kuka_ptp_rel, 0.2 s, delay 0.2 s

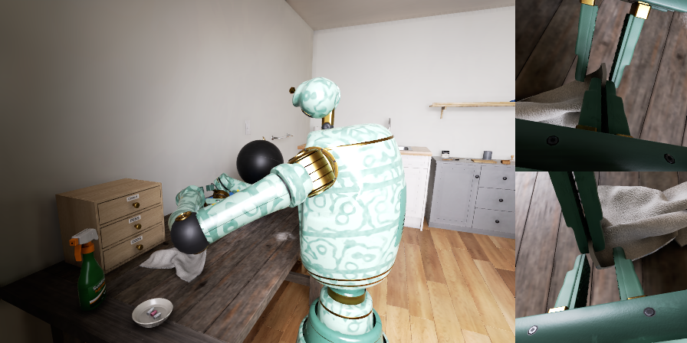R joints 51 5 -37 78 105 -106 -23, 501 53 110, -18 72 -67, 98 21 -5, 27. L joints 69 45 -72 106 106 -62 -12, 492 78 121, 9 -67 -73, -98 -19 5, 3. Torso joints 278. Base. Camera -95 922 539, 42 -89 -19, -91 -42 0

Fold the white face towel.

R: PTP_REL {A1 -0.08, A2 -0.01, A3 -0.01, A4 -0.01, A5 -0.08, A6 0.07, A7 -0.07}
R: GRIP(19.7)
L: GRIP(4.3)
